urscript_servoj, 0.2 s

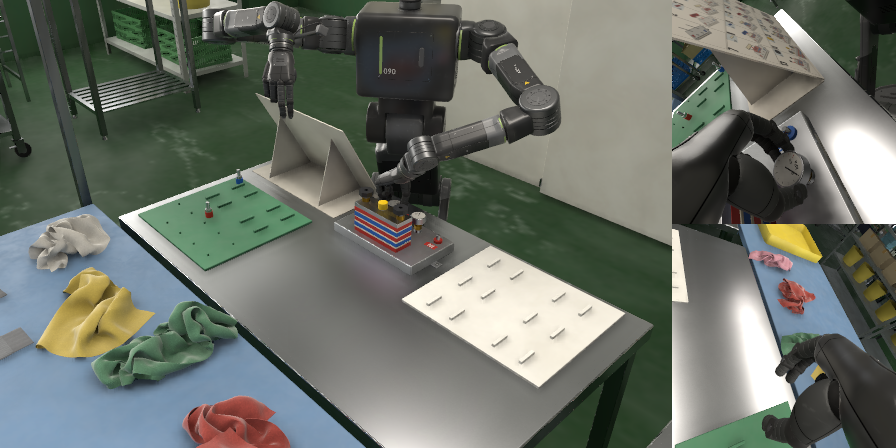R joints 109 69 -87 126 81 -77 48, 406 -244 381, 0 0 -100, 98 19 0, 45, tips 15 17 124, 24 77 126, 7 77 126, -10 40 66, -21 39 59. L joints 74 30 -104 102 106 -50 -65, 308 17 79, 0 0 -100, 56 83 0, 33, tips 19 -23 124, 25 -72 126, 6 -70 125, -10 -43 56, -22 -41 51. Torso joints 378. Base. Camera 1847 236 968, -83 -21 -52, -23 97 -2
servoj([1.8970, 1.2007, -1.5109, 2.1992, 1.4092, -1.3518, 0.8421]) # right
rq_move(136) # right
set_thumb([0.015, 0.017, 0.124]) # right
set_index([0.024, 0.077, 0.126]) # right
set_middle([0.007, 0.077, 0.126]) # right
set_ring([-0.010, 0.040, 0.066]) # right
set_little([-0.021, 0.039, 0.059]) # right
servoj([1.2997, 0.5212, -1.8215, 1.7725, 1.8540, -0.8765, -1.1365]) # left
rq_move(166) # left
set_thumb([0.019, -0.023, 0.124]) # left
set_index([0.025, -0.072, 0.126]) # left
set_middle([0.006, -0.070, 0.125]) # left
set_ring([-0.010, -0.043, 0.056]) # left
set_little([-0.022, -0.041, 0.051]) # left
set_torso([0.378])
set_base([0.000, 0.000, 0.0000])

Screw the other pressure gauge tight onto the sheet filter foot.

servoj([1.8132, 1.2486, -1.5253, 2.0661, 1.4596, -1.2068, 0.5292]) # right
rq_move(158) # right
set_thumb([0.015, 0.021, 0.124]) # right
set_index([0.024, 0.071, 0.126]) # right
set_middle([0.007, 0.071, 0.126]) # right
set_ring([-0.010, 0.041, 0.066]) # right
servoj([1.3002, 0.5185, -1.8208, 1.7691, 1.8577, -0.8850, -1.1462]) # left
rq_move(163) # left
set_thumb([0.019, -0.021, 0.124]) # left
set_index([0.025, -0.073, 0.126]) # left
set_ring([-0.010, -0.042, 0.056]) # left
set_little([-0.021, -0.041, 0.051]) # left
set_base([0.000, 0.000, 0.0005])
